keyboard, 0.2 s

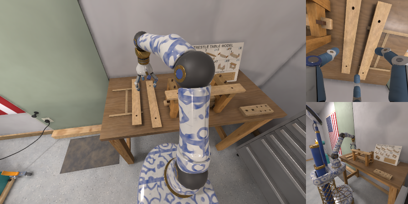R -46 464 521, 1 100 -1, -98 1 21, 98, tips 0 -57 147, 49 29 146, -49 28 147. Base. Camera 642, 0 77 63, 100 0 0

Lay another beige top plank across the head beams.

> a41 f35 w9 q9
